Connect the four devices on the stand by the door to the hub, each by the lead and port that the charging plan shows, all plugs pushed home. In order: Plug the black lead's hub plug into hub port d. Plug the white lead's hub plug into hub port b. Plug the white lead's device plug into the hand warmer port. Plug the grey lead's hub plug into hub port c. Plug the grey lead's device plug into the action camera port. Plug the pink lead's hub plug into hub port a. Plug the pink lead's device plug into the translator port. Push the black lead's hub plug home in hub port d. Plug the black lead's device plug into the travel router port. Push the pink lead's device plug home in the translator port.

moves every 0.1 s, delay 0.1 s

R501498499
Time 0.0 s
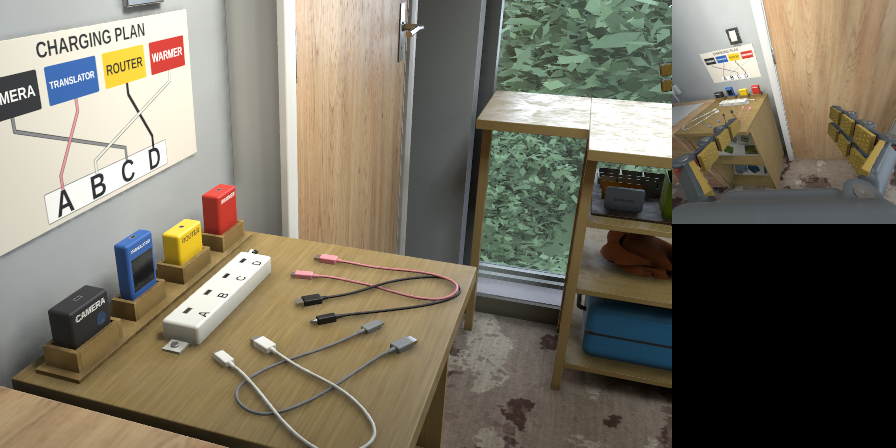C524 R632556522404523517520513597132e696436501

R501498499 B503497500
B509490500
B517481500
B526471500
B533463500
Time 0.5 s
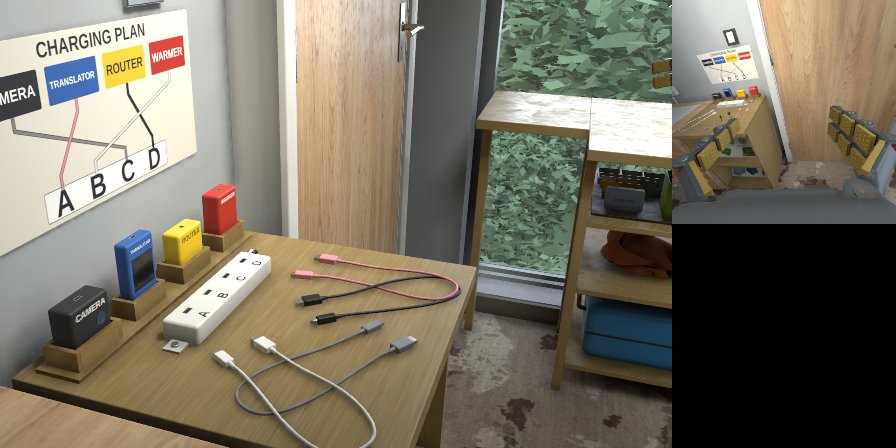C524 R630556528404522517520513597132e694436506

B538458500
B542455500
B543454501
B541455501
B537459500
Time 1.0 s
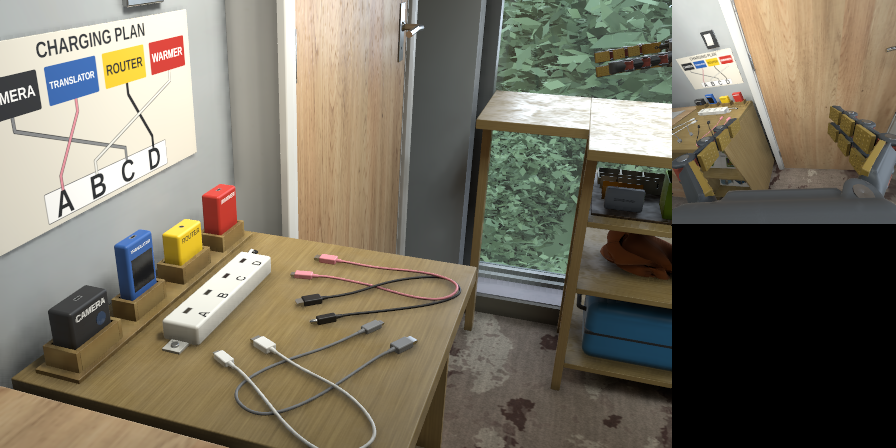C524 R614556557404523517520514597132e680436533

B532465500
B525472500
B516481500
B507492500
hold
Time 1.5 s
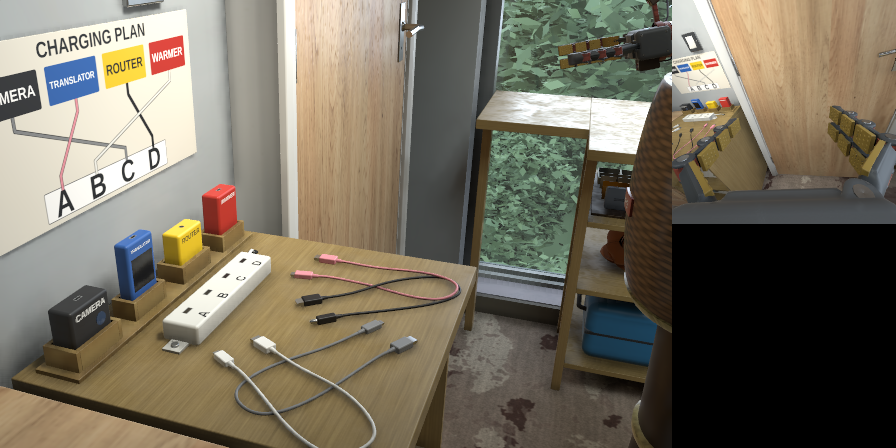C524 R605556575404523516520514597132e670436553

hold
hold
hold
hold
hold
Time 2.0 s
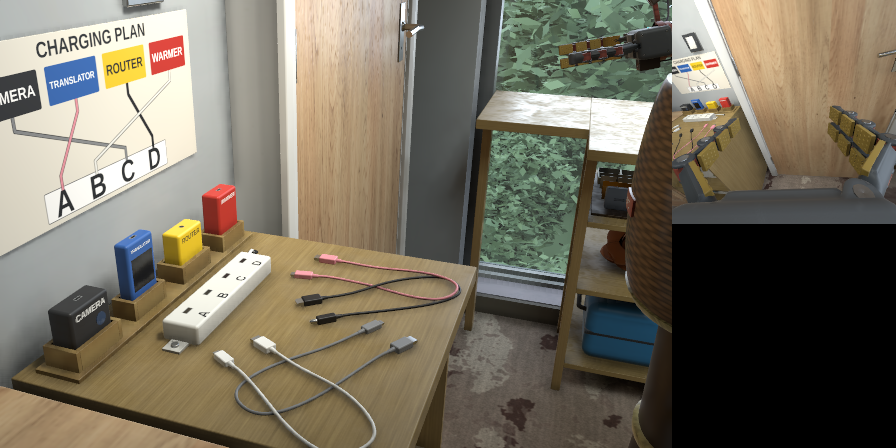C524 R605556574404523516520514597132e669436553

hold
R492500488504495496500
R482503477509489492495
R472507468513483489500
R467510462516479488486
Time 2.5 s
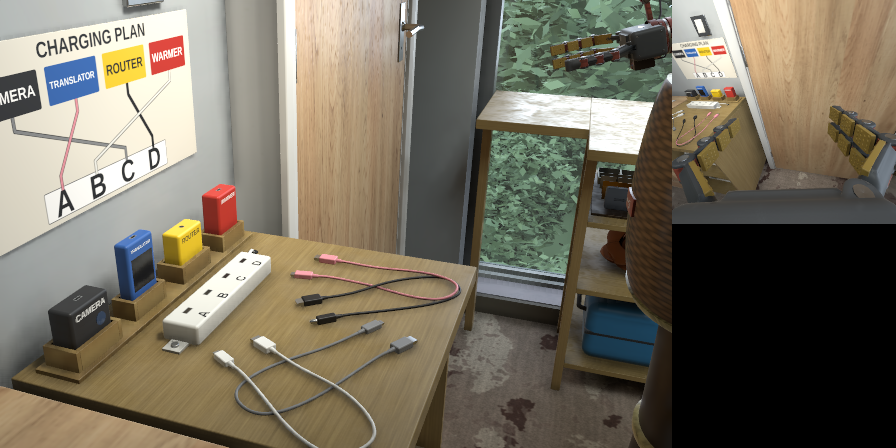C524 R601557570404527511513507599132e665434552

R465512459517475488500
R466512459517473489480
R467512460517473490500
R468512460517472492484
R468512460516471494500
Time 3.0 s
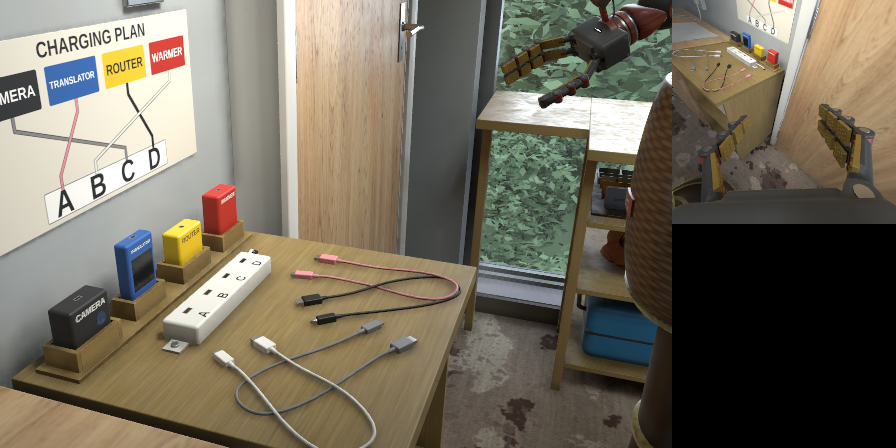C524 R581565547416550477462476589106e644428546

R468512461516470495480
R468512461515470496500
R468512461515470497482
R469512461515470499500
R469511462515470500482
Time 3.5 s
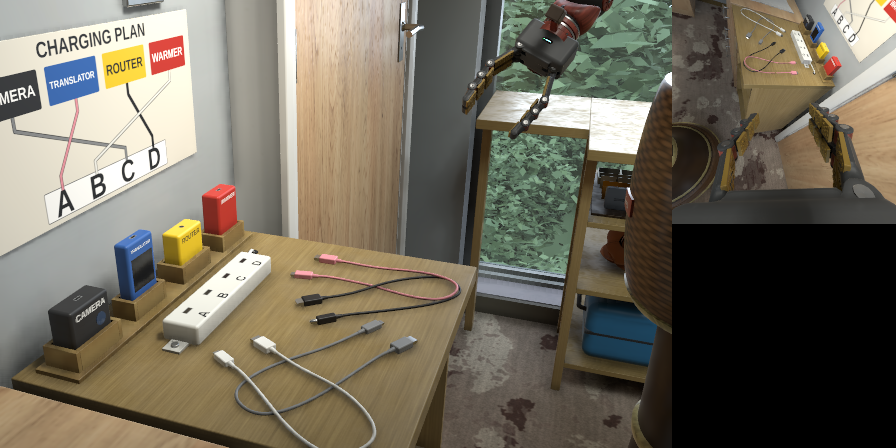C524 R563572527441566453420460545077e620426536

R469511462514470501500
R468511462514470501487
R468512462514470502500
R468511462514470503491
R468512461514469504500
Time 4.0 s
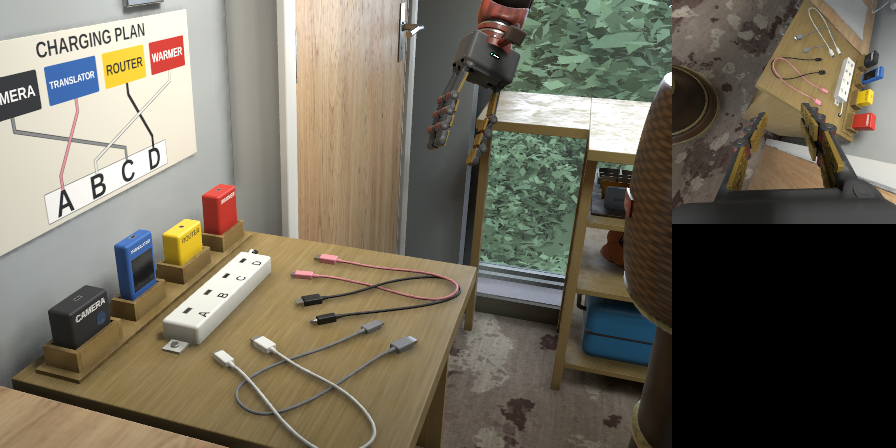C524 R546580507470579447412455483054e599427522

R467511462514469505500
R467511462514470506500
R467512462514471506500
R467512461513471506500
R466512462513470507500
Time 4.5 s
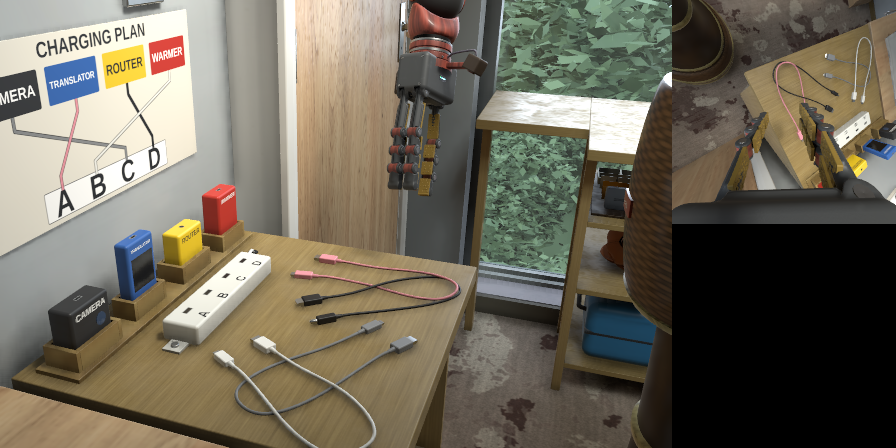C524 R527587486491591459442461428051e581430502

R466512463513471508500
R467512463513471508500
R467512463513471508500
R467513463514472508500
R467514464514473508500
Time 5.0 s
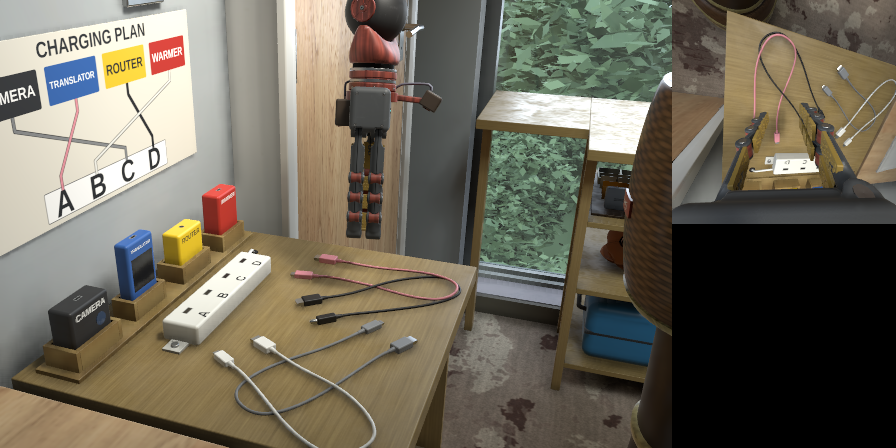C524 R508595466497598479496479402051e568437481

R469515467513474508500
R477516475510479507500
R485515484507486505500
R494509494504493503500
R499503499
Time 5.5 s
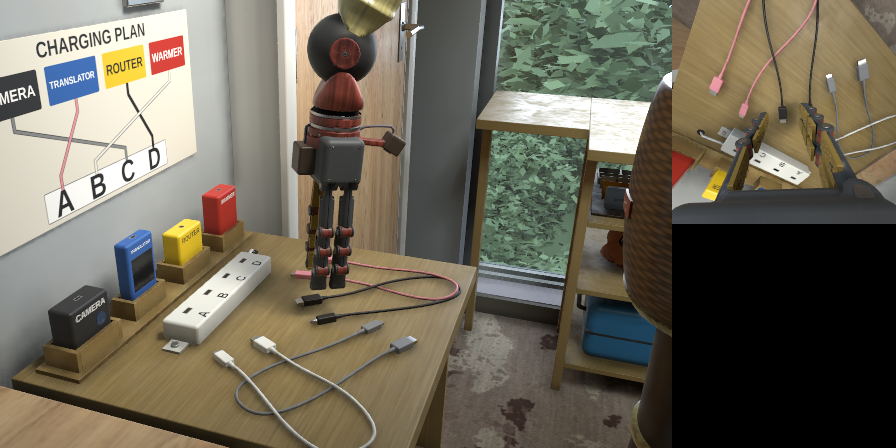C524 R495604452492600496533499406051e561447464

hold
hold
hold
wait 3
R502497502
R502496502
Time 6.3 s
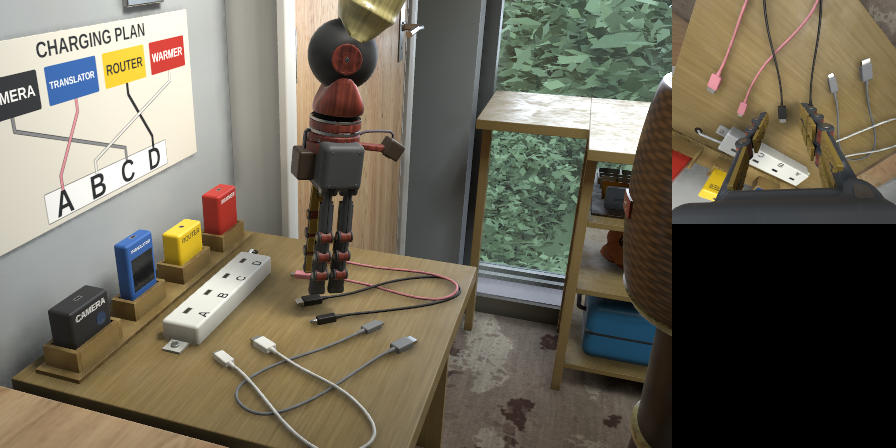C524 R495605451490599497535500406051e560448463

R502497502
hold
hold
R501498500500500500474
R501499501
R502502501
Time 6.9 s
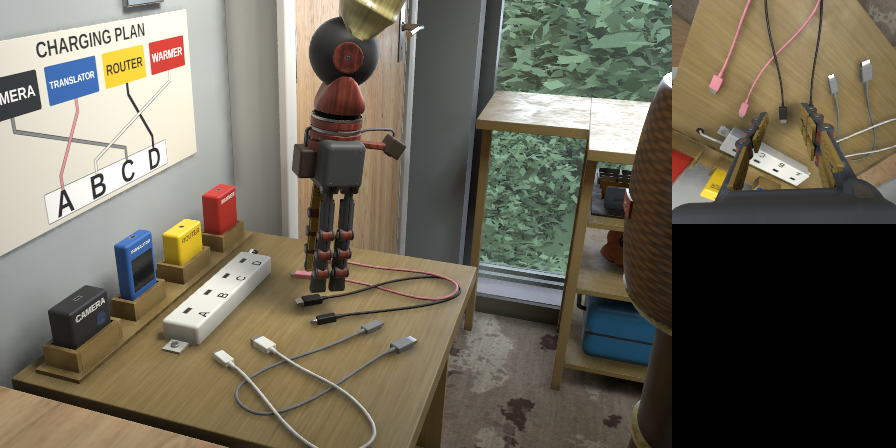C524 R495605452491599497535500406051e560448463

R502504502
R502504502
R502503502
R503503502
R503503502
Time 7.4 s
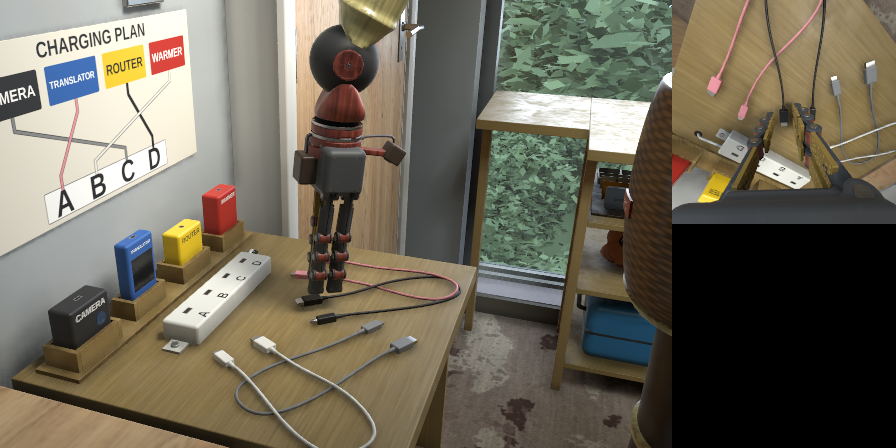C524 R495607452491599497535500406025e560450464

R502504502
R502504501500501501500
R502504501
R502503501
R501503501
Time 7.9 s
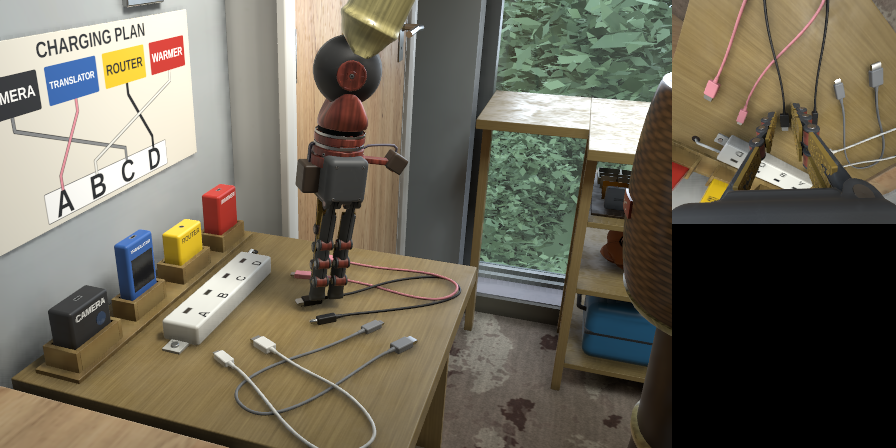C524 R496610453490599497534500406025e559451463

R501503500
R501503500
R501503501
R501503501
R501498501
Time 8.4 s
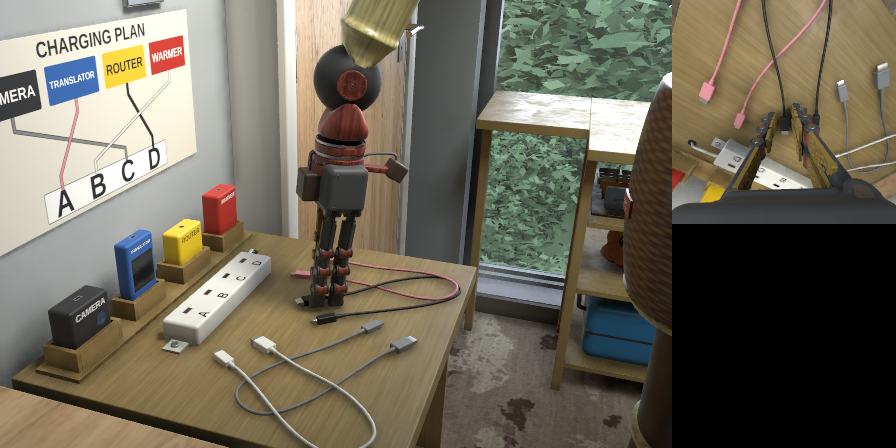C524 R496612453490599497534501406025e558453463

hold
hold
hold
hold
hold
hold
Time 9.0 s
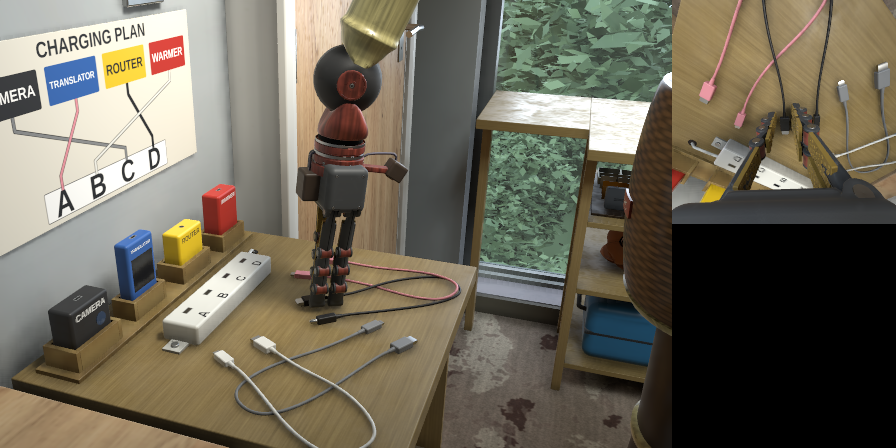C524 R496612453490599497534500406025e558453463

R501499501500500500475
hold
hold
hold
hold
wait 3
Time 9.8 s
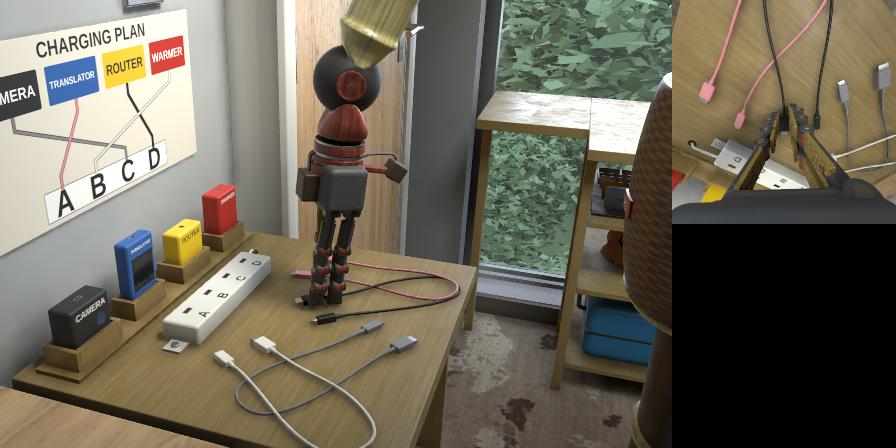C524 R496613453490599497534500406015e558454463

hold
hold
R501494500503493502500
R501488501506485504500
R500484501510478505500
R500483502512474506500
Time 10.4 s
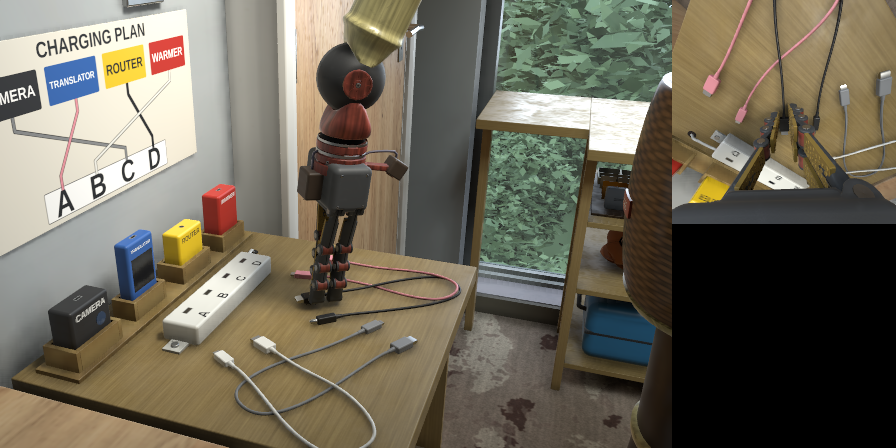C524 R496611453487599500544505410015e559452462

R498483502514472506500
R497482503514472506500
R496482503515472506500
R495483504515471506500
R493484505515471506500
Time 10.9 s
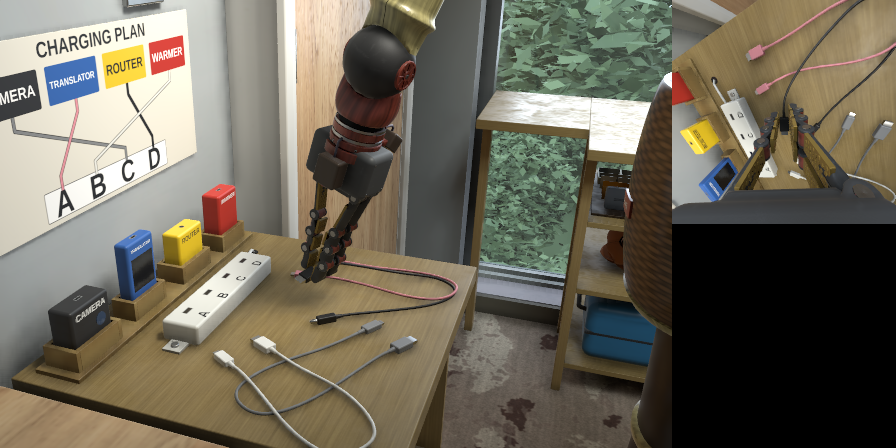C524 R494602454474595514580530447015e567446458

R491485506515472506500
R490487507516473505500
R489488508517473505500
R488490508517473506500
R488491508518473507500
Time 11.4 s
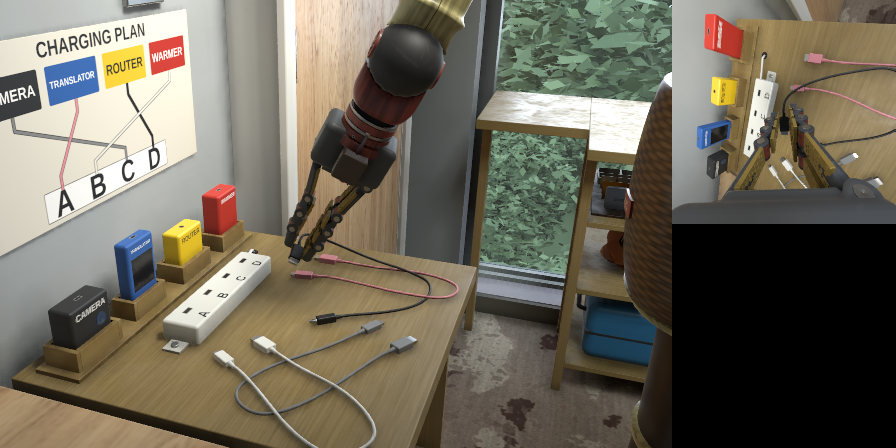C524 R490596457458588521590544498015e575447458

R488492508519474508500
R488493508520475508500
R488494508521477509500
R487496509522478510500
R487497509523480512500
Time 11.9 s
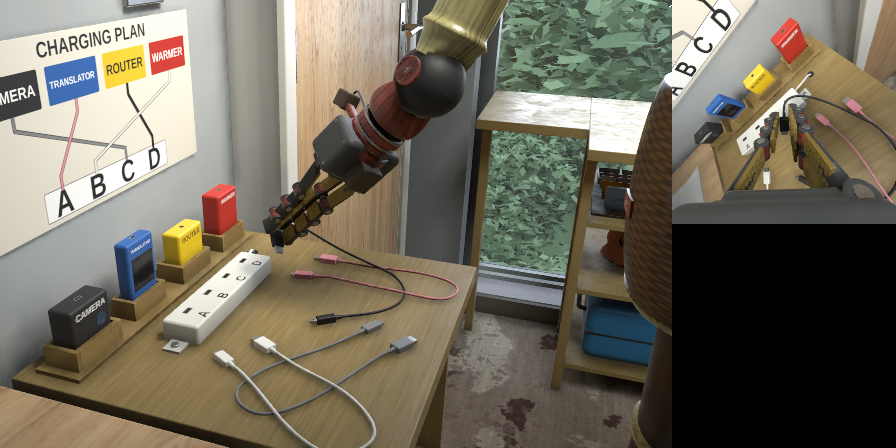C524 R482593462435572524568542559015e583455460

R487498509524483513500
R488500509525486515500
R488502508526488517500
R491505507525492518500
R493507507523497519500
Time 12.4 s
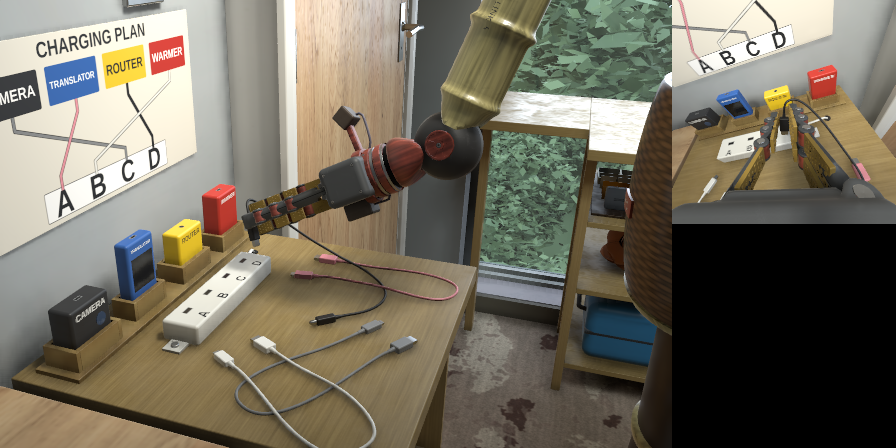C524 R474593466413542527537519591015e582472460

R497508505518500517500
R500508503512501513500
R502505503507501507500
R502502503
R502499502
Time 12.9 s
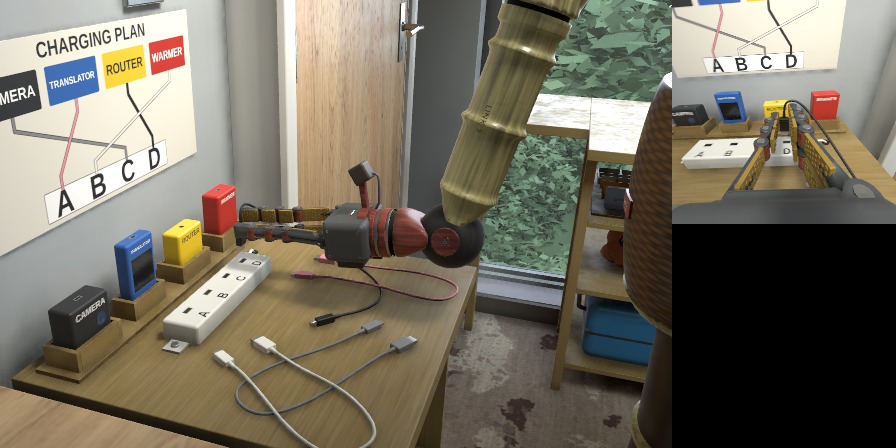C524 R471598467406511532532500595015e577494456

hold
R501499501
hold
hold
hold
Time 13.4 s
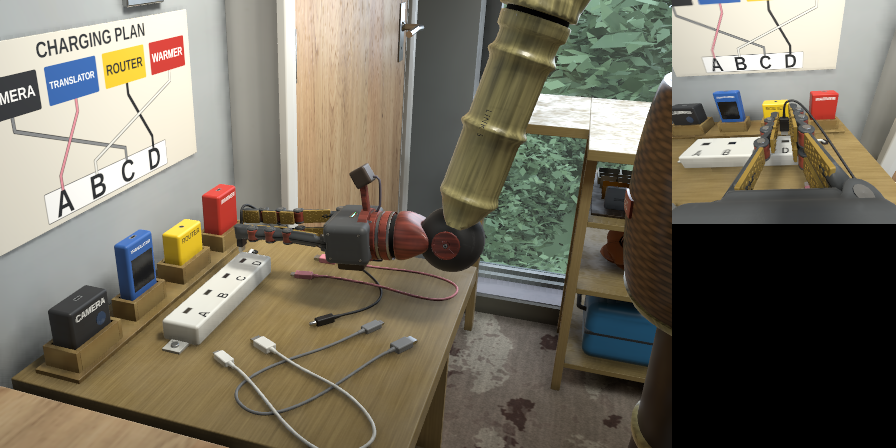C524 R471598468406510533533500594015e577494456

hold
R501500501
R501502500501500499500
R501504500
R501504501501501499500
R502503501
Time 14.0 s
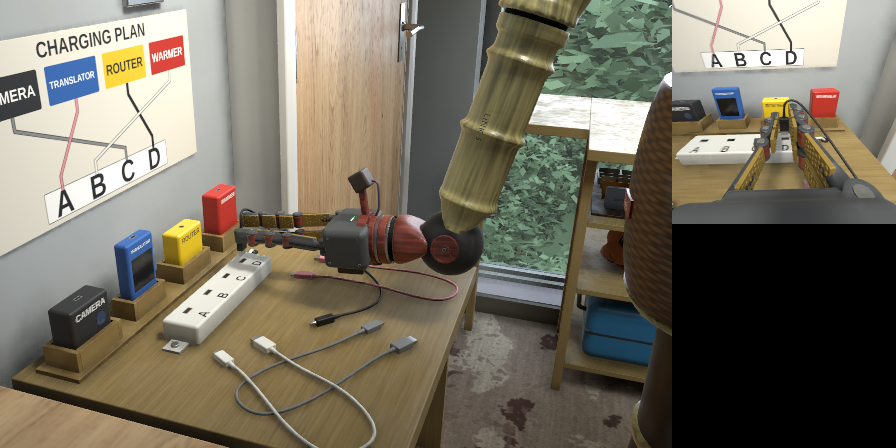C524 R471600468406511533533499594015e576495456

R501502500
R502503500
R502504501500499499500
R502504501
R502505501499500498500
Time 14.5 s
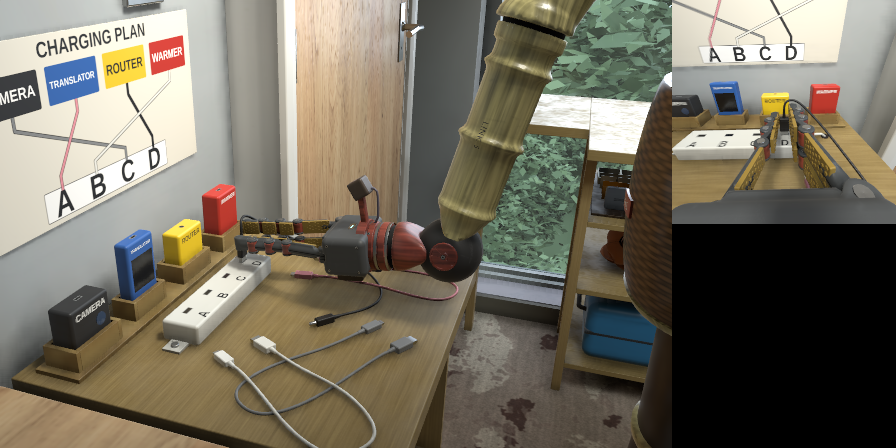C524 R471602468406512533533498594015e576498456

R502506501
R502508500
R502509500
R502511500
R502510501
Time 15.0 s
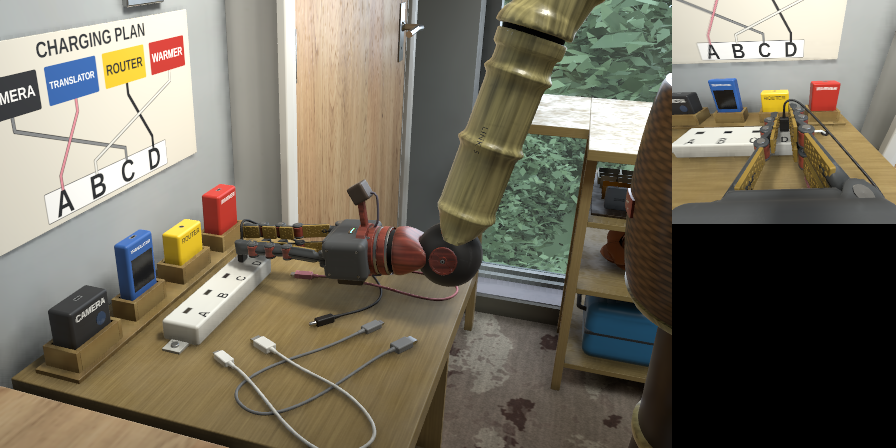C524 R471604468406512533533498594015e575499456

R501498500500500499500
R502498500499499498500
hold
R502499500
R502499500500500500500
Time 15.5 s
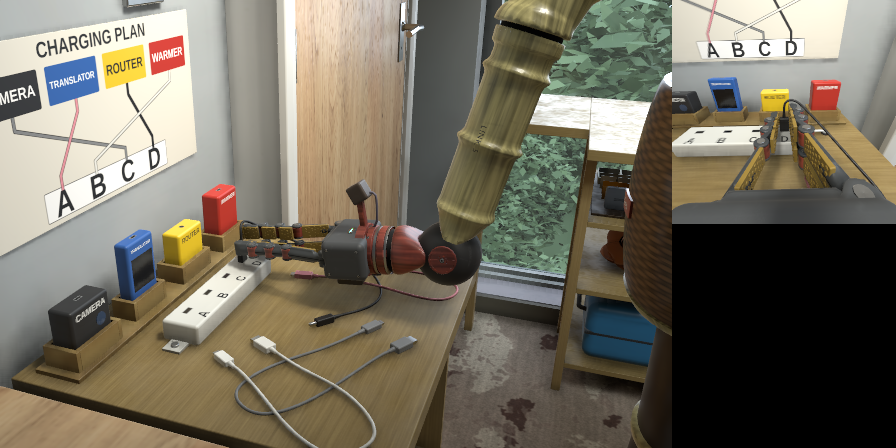C524 R471604468406512533533498594015e575499456

hold
R501498501
hold
hold
hold
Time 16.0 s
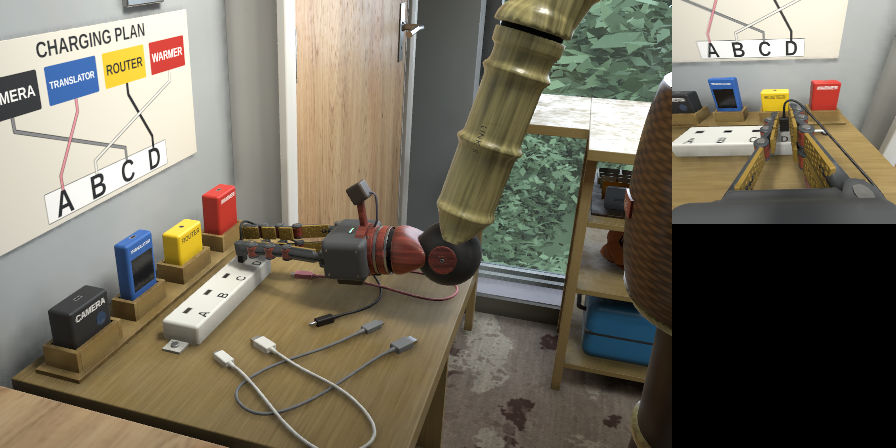C524 R471604468406513533533498594015e575499456

R502498500500500500511
hold
hold
hold
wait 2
R501497501499500500500
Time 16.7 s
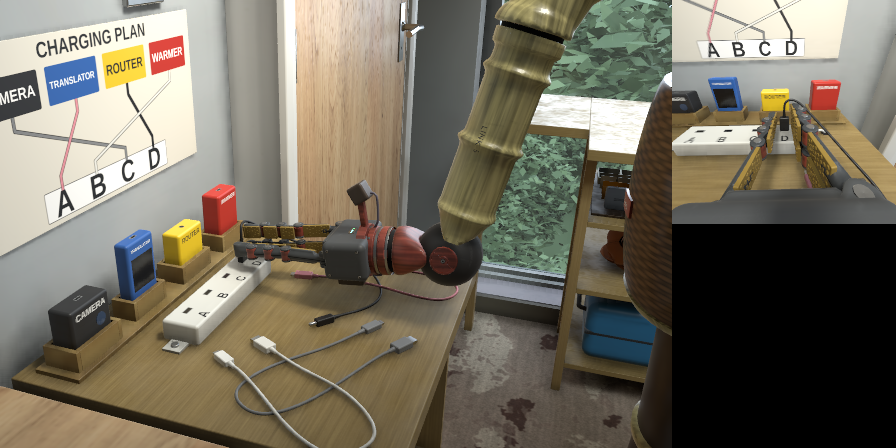C524 R471604467406513533533498594022e575499456

R508495498496499495500
R515493495492498490500
R517491494485499485500
R515493494478503482500
R512493493474507482500
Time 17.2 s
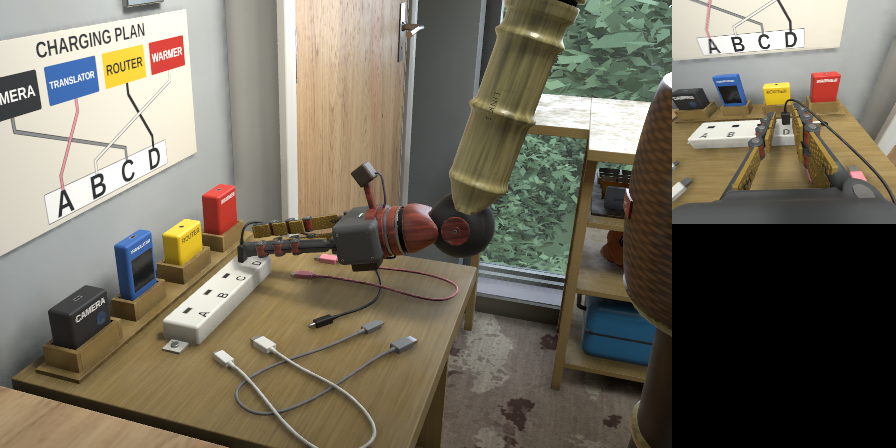C524 R476603466409529529532505595026e578486457

R510495491473511483503
R508495489472515485500
R507494487473518487504
R506494486474520489500
R505495486475522491505
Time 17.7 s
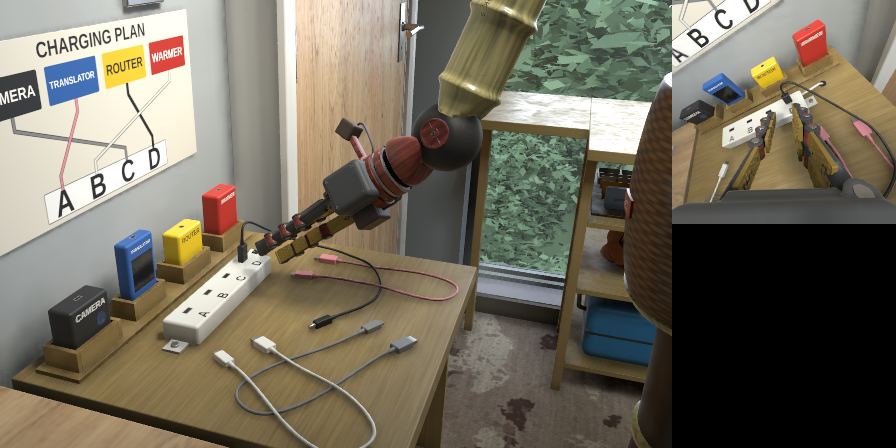C524 R481601460428565524557536574027e582464458

R503495486477524492500
R502496485478525493500
R502497485479526494500
R502497485480528495503
R502497485482529496500
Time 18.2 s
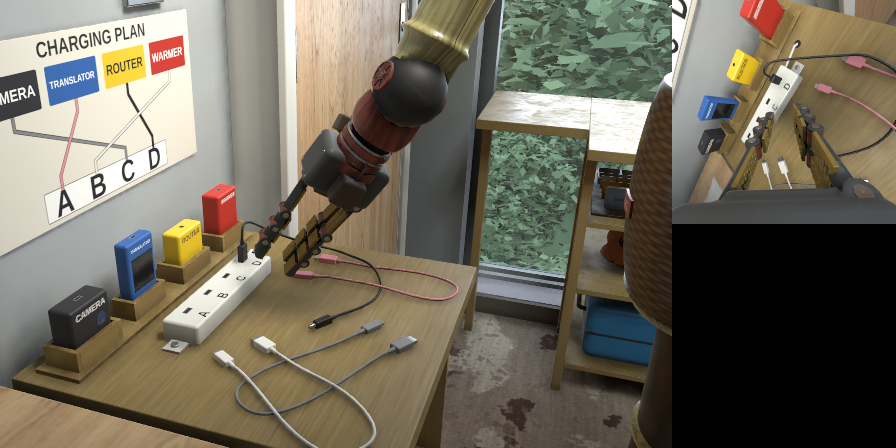C524 R482599452447582520584549523032e576455455

R502498485483529496500
R502498485484529497500
R501497485484530497500
R501498486485531497500
R501499486487531498503
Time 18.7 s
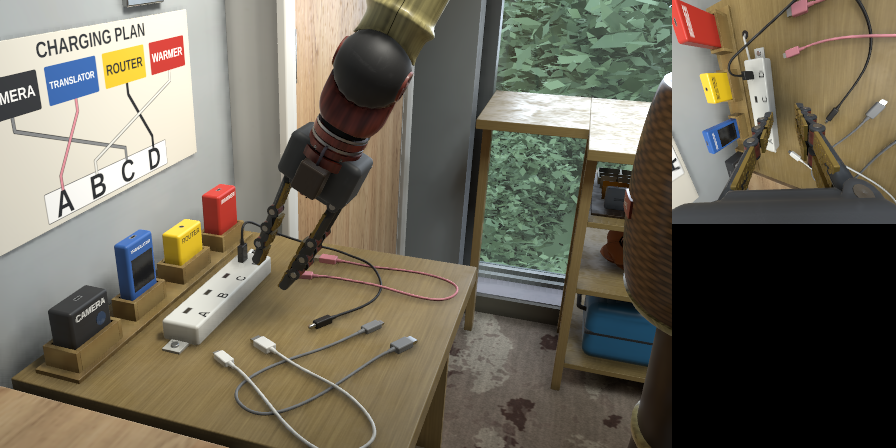C524 R482599445461590518584543467035e568451451

R502499485488531498500
R502498485488531498500
R500498485488531499500
R501500485489532499500
R501500485491532499500
